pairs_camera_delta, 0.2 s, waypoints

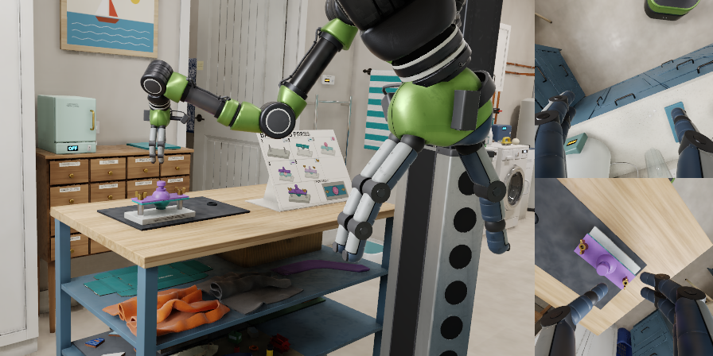R -314 -63 1532, -6 98 17, 5 17 -98, 44, tips 0 -31 146, 12 30 147, -12 30 147. L 142 55 470, -6 98 17, 97 1 25, 126, tips 0 75 145, 12 -74 147, -12 -74 147. Base. Camera 420, 6 -98 -17

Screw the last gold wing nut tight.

done
